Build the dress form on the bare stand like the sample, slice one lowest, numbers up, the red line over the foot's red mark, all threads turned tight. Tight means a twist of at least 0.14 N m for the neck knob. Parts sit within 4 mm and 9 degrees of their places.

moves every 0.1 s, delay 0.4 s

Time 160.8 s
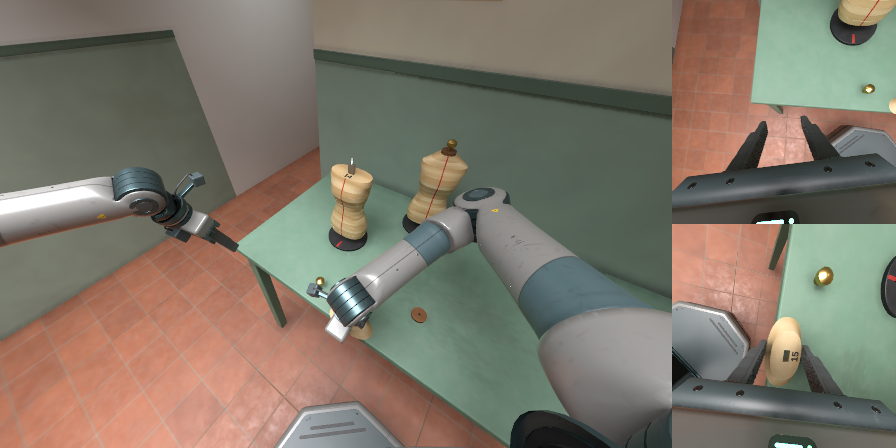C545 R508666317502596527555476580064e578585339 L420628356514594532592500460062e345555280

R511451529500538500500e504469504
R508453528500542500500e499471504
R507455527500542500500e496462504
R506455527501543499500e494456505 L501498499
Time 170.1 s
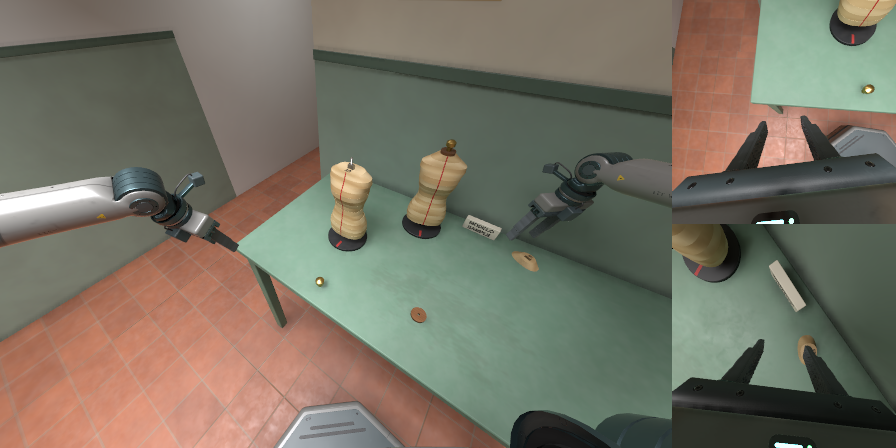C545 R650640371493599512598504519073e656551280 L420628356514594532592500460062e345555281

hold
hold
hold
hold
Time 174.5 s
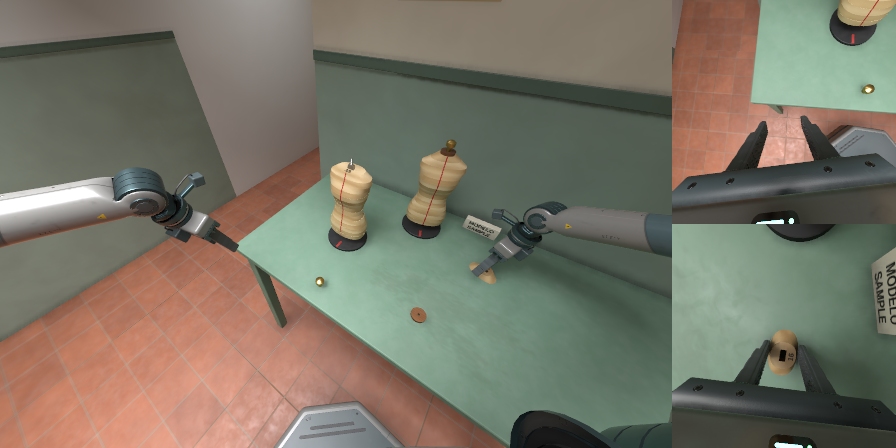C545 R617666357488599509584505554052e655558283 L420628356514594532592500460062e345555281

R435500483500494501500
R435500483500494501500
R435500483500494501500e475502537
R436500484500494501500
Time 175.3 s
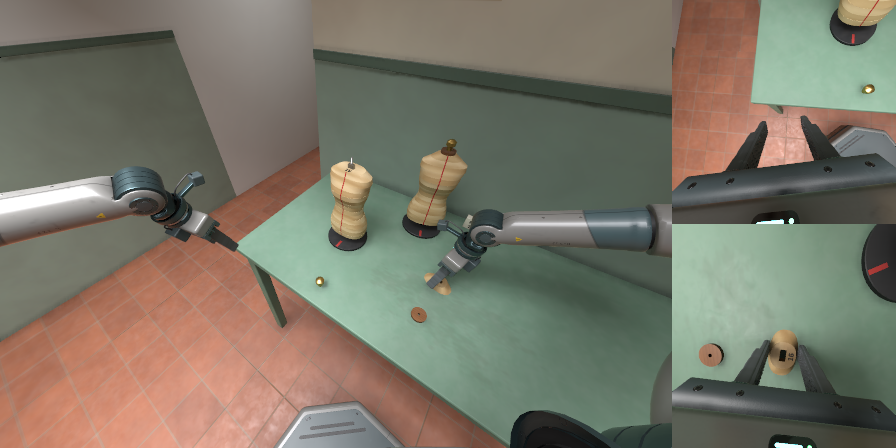C545 R577666347487599508577505564052e647558299 L420628356514594532592500460062e345555281

R438500478500494501500
R438500476500494500500
R439500474500494500500
R440500473500494501500e449512534
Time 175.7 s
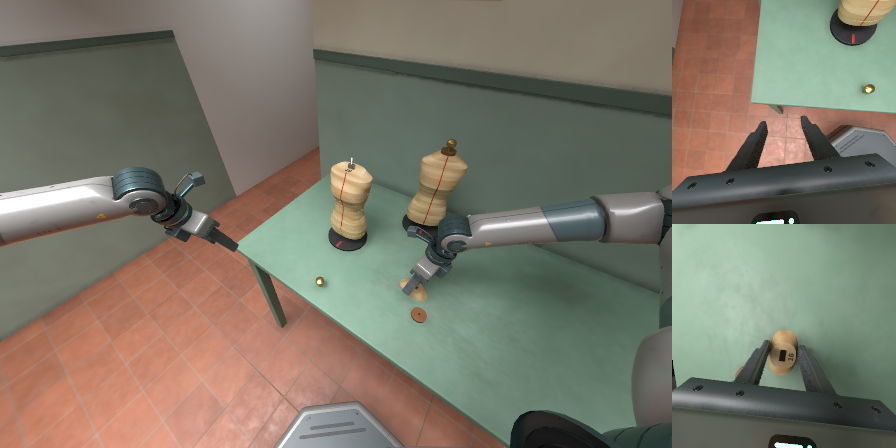C545 R554666341486599507572505570052e633561314 L420628356514594532592500460062e345555280

R440500473500494501500e447513532
R441500473500494501500e444513530
R441500473500495500500e442515528
R443500474500495501500e442514524
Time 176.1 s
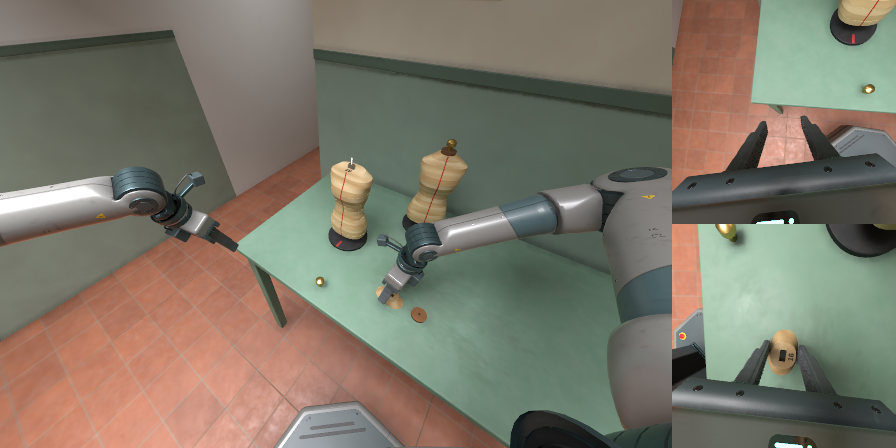C545 R534666334486599506567505574052e618564326 L420628356514594532592500460062e345555280

R451500477500495501500e449514518
R463500482e461511512
R478500489
hold
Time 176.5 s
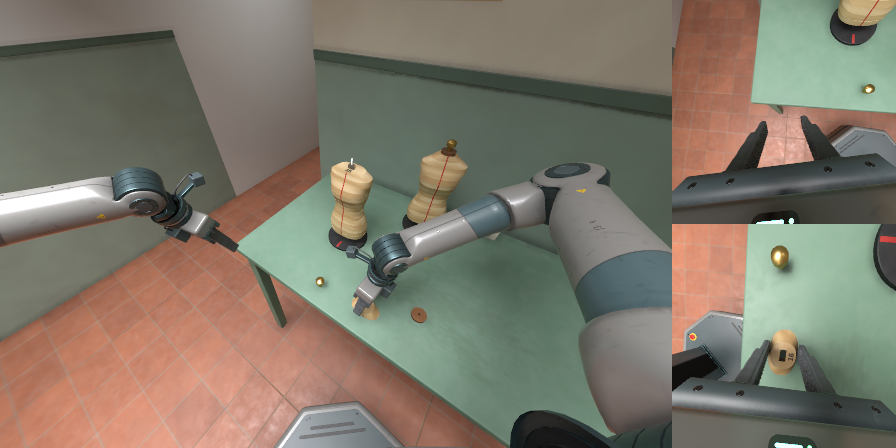C545 R515666326486599505562505578052e599569336 L420628356514594532592500460062e345555280

hold
hold
R501500500500500500510
hold
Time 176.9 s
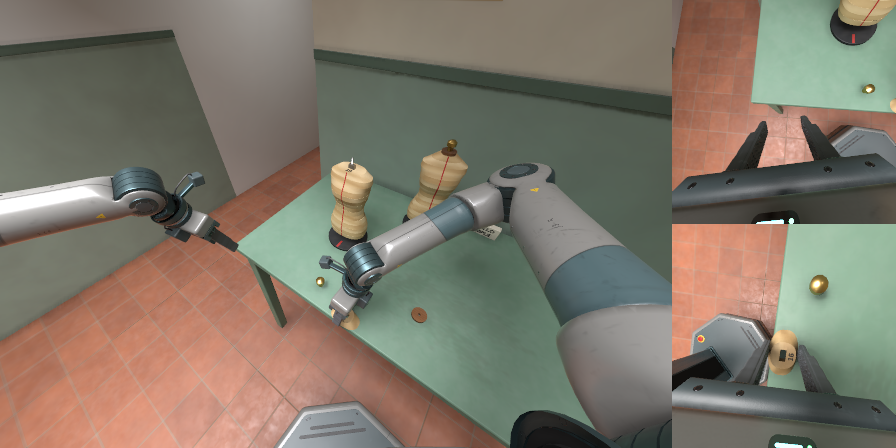C545 R503666320485599504559505581052e589571339 L420628356514594532592500460062e345555280

hold
hold
hold
R501500499505500497500
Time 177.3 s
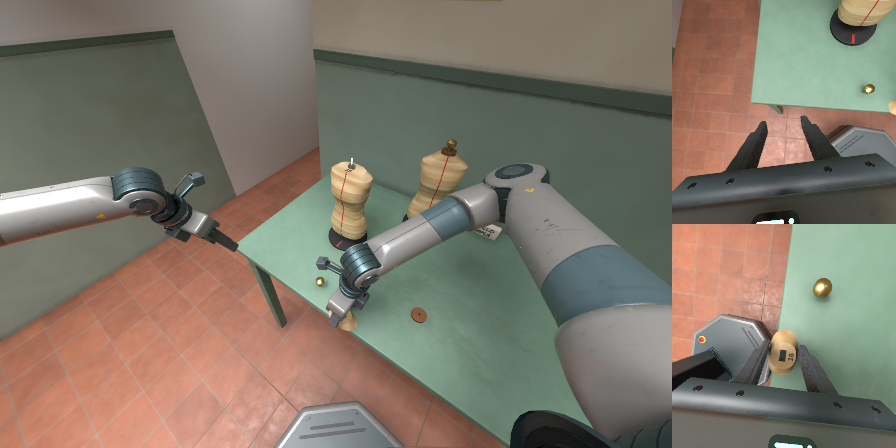C545 R502666320485599504559506581062e589571339 L420628356514594532592500460062e345555280

R501500498510500493500
R500501497514500490500
R500500497515501489500
R500500498511501492500
R501499499506500495488
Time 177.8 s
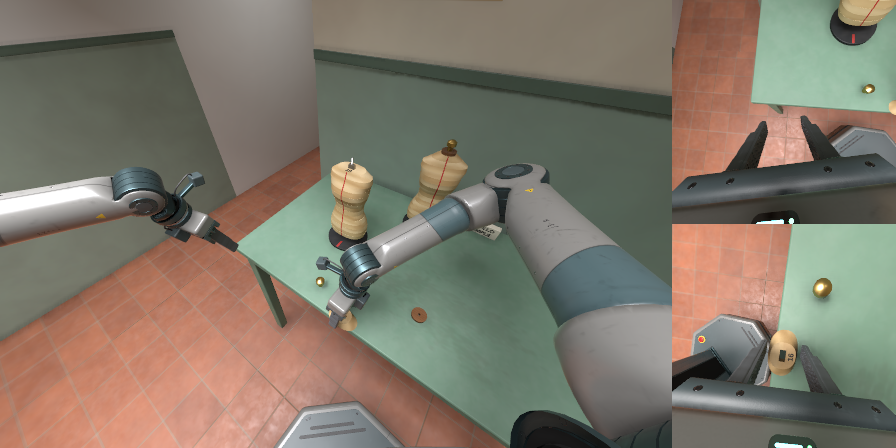C545 R502666320486599505559504581062e588571340 L420628356514594532592500460062e345555280

hold
hold
hold
R501498500
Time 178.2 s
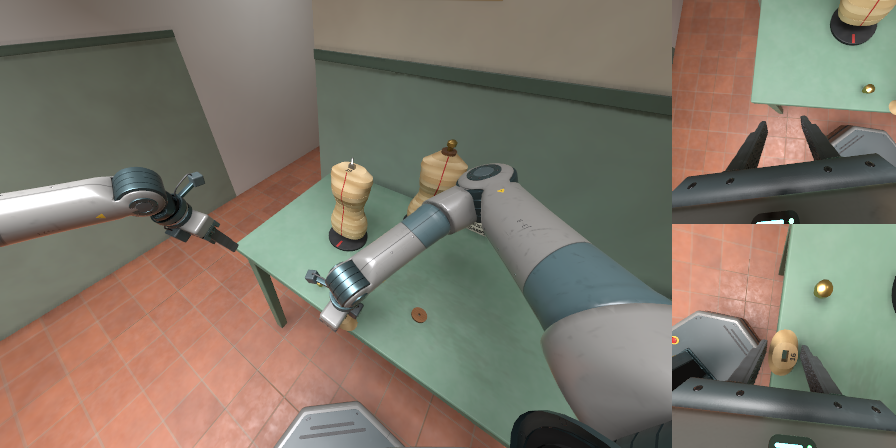C545 R502667319497598520559486580062e576573342 L420628356514594532592500460062e346555280

R503491503500500500497
R506481508500501500500
R511465516500506501500e517469501
R515451524500512500500e522458501
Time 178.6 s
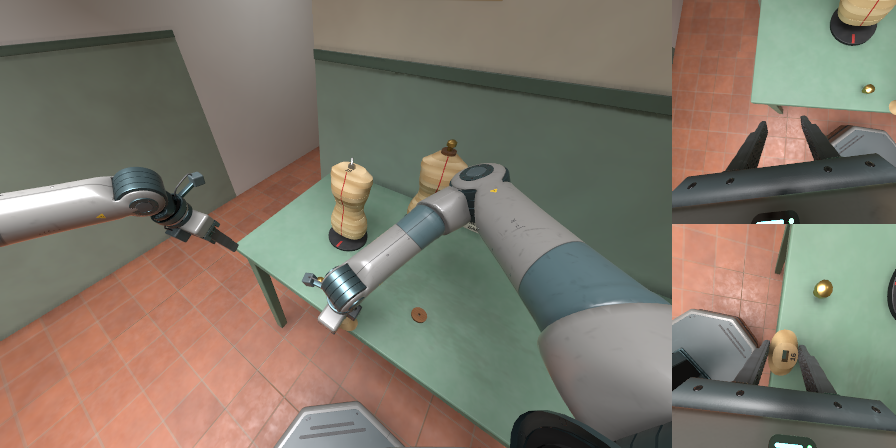C545 R502666320499598521558483580053e574573342 L420628356514594532592500460062e345555280

R515446528500522500500e518457500
R513447528500532500500e514461500
R510452527500539500500
R508454526500542500500
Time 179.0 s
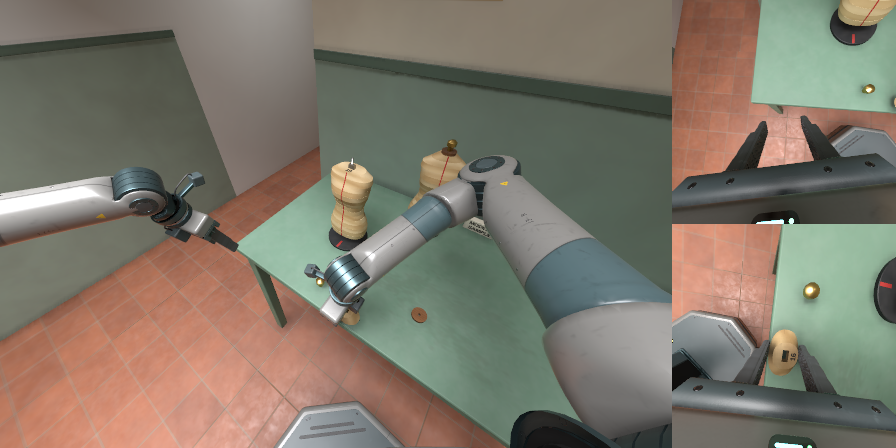C545 R505658324499598521562484576053e579565343 L420628355514594532592500460062e345555280

R508455526500542500500
R508455526501542500500
R507456526501543499500
R506456525500543499500e497474499
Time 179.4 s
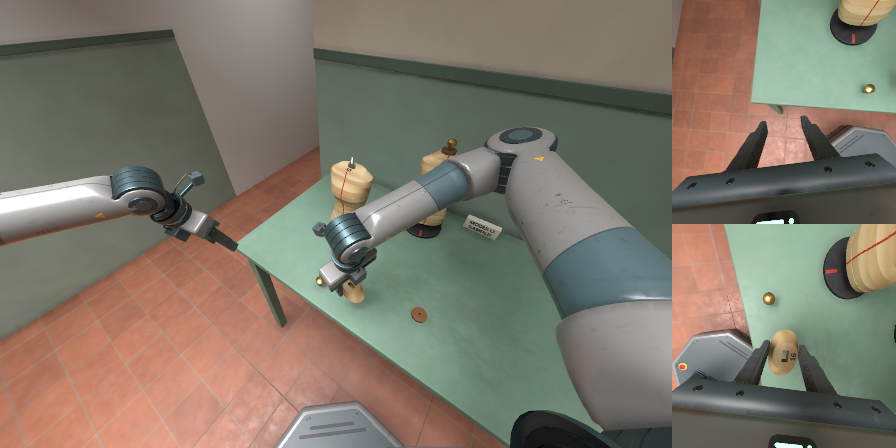C545 R508640333507598520587484547053e582553343 L420627356514594532592500460062e345554280

R505456525500543499500e496475499
R505456525500542500500e497475498
R504456525501542500500e496477498
R504457525501542500500e498476497 L501499499
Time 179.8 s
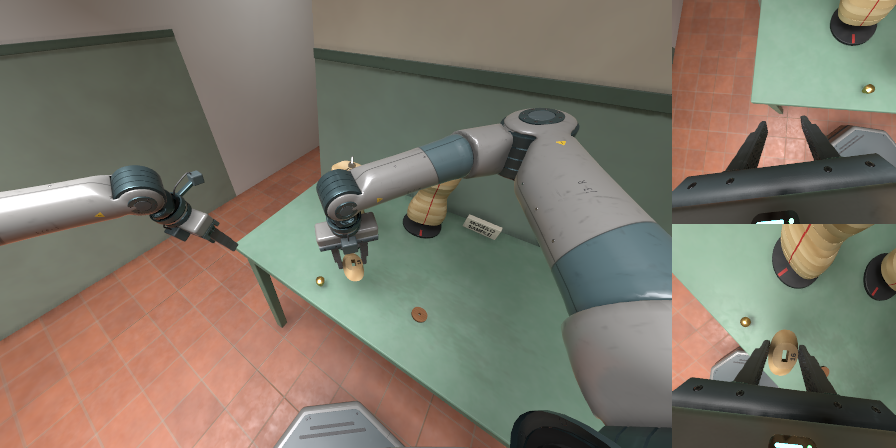C545 R511626342516598514599484501053e583545342 L420627355514594532592500460062e345554280

R504456526500542500500
R504457526500542500500
R503457526500542500500
R503457526501542500500
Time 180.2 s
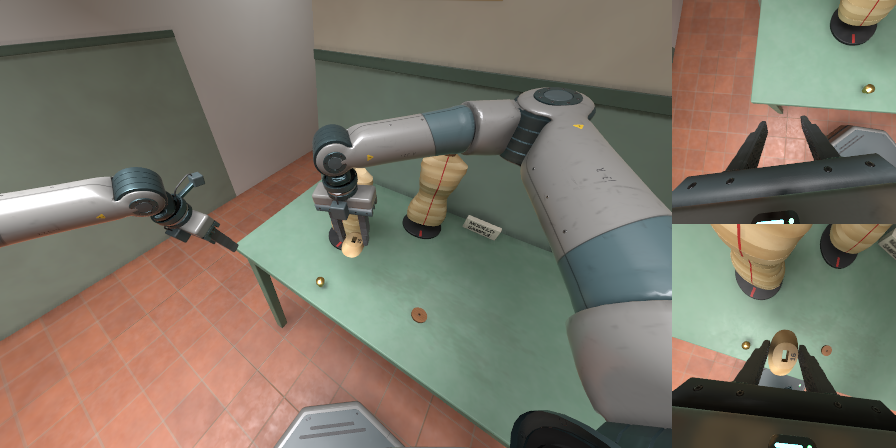C545 R512614350520598506590484460053e582540342 L420628355514594532592500460062e345555280

R502458527501542500500e489468494
R502458529501542500500e487464493
R502459530500542500500e483459491
R502460531500542500500e482466492
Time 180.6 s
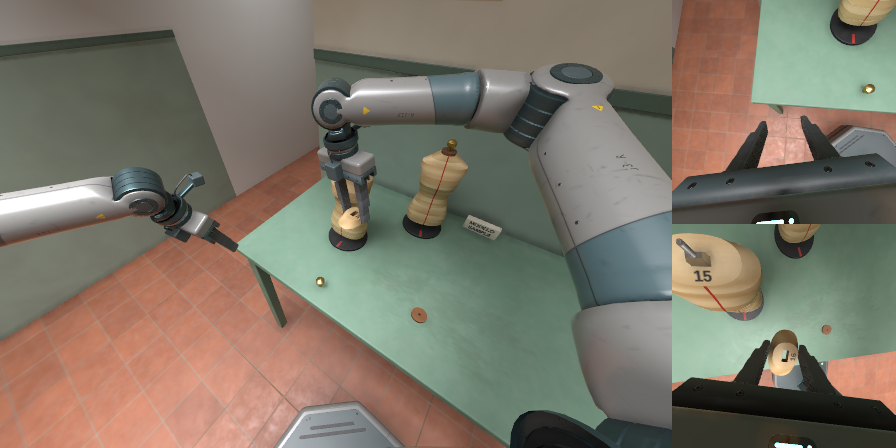C545 R513600358521598495561483423053e581532340 L420628355514594532592500460062e345555280

R502463533501542500500e479467491
R503465536501542500500e475471492
R503471540501543500500e471478495
R503477544501542500500
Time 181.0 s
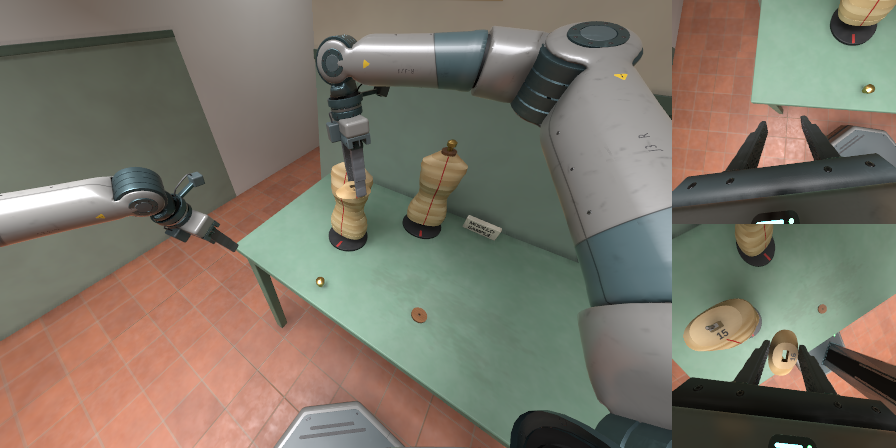C545 R513586369516598485512483402053e577518337 L420628355514594532592500460062e345555280

R503490549501537500500
R503502550501530500500
R503514539501519500500
R502520523
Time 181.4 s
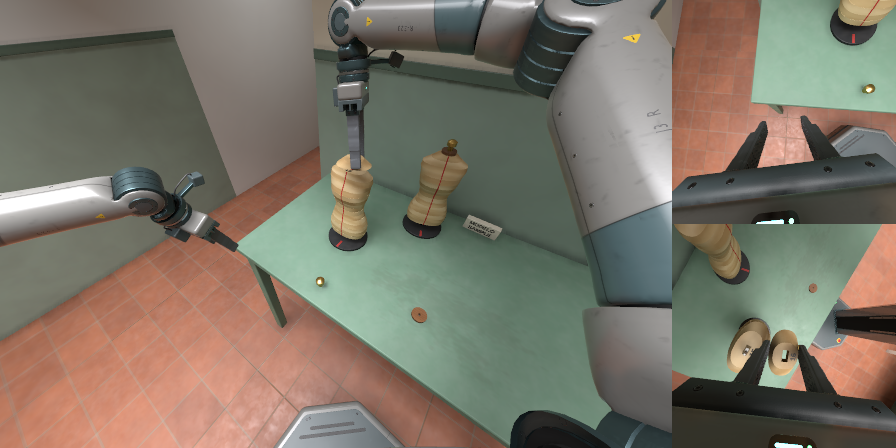C545 R514576382507598479465483408053e569510335 L420628355514594532592500460062e345555280

R502517508
hold
hold
hold
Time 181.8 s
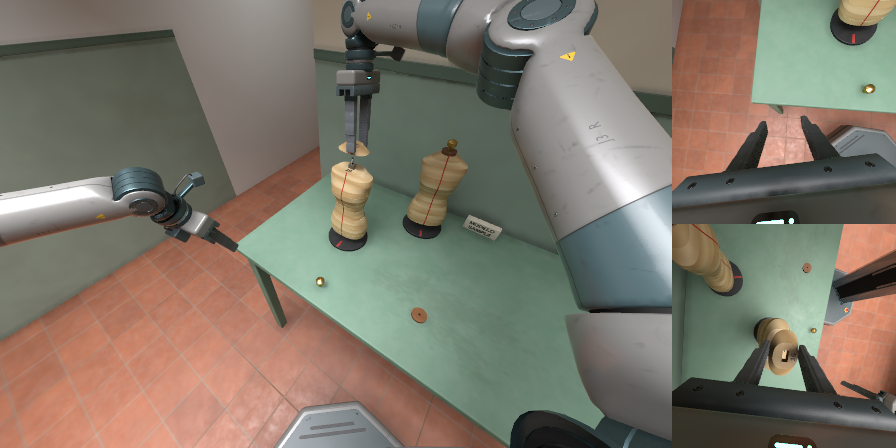C545 R514578396501598478441483421053e559516338 L420628355514594532592500460062e345555280

hold
hold
hold
R502499498
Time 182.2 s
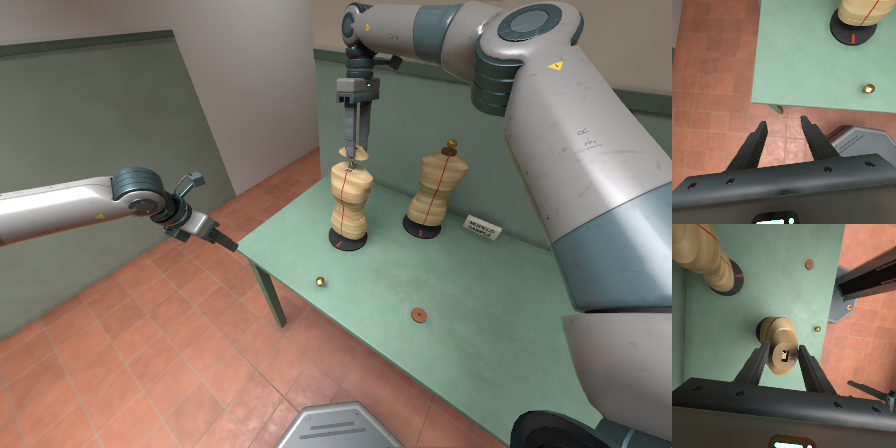C545 R514580397501598479441483421053e560517339 L420628355514594532592500460062e345555280

R503500498
R503500498
hold
hold
hold
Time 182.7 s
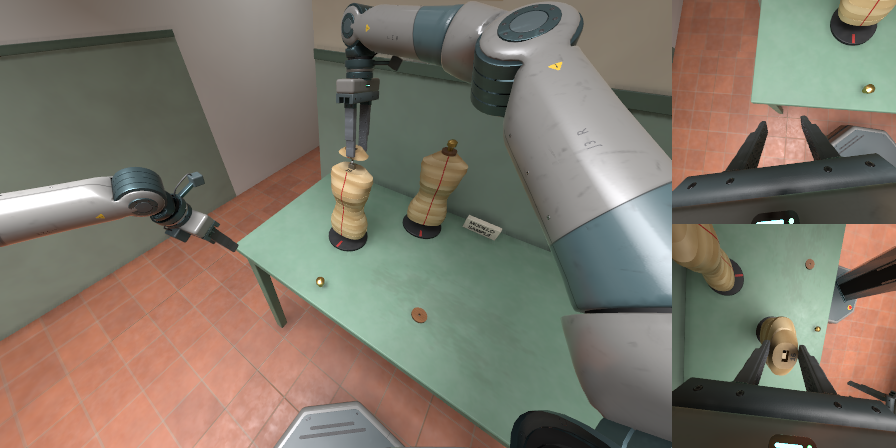C545 R514580397501598479441484421053e560517339 L420628355514594532592500460062e345555280

R501499497500501500500
R500501495
R500506495
R500512496
R501517497
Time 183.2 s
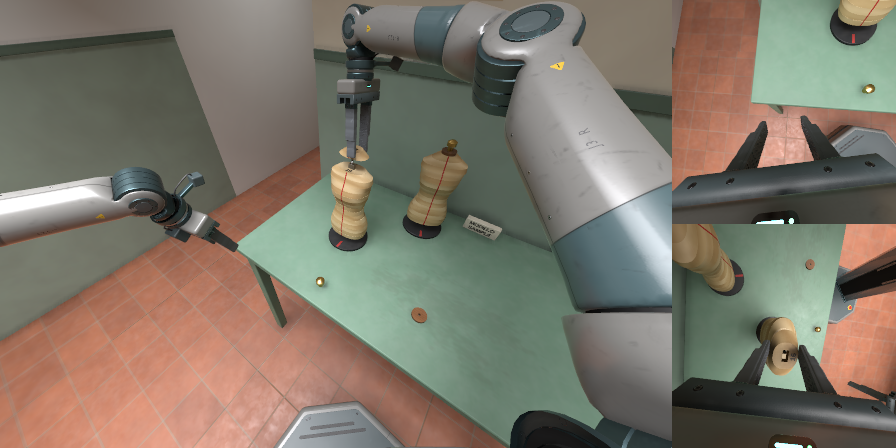C545 R514581397501598479441484421053e560517339 L420628355514594532592500460062e345555280

R501520498
R501519499
R501517499
R501511499500500500500
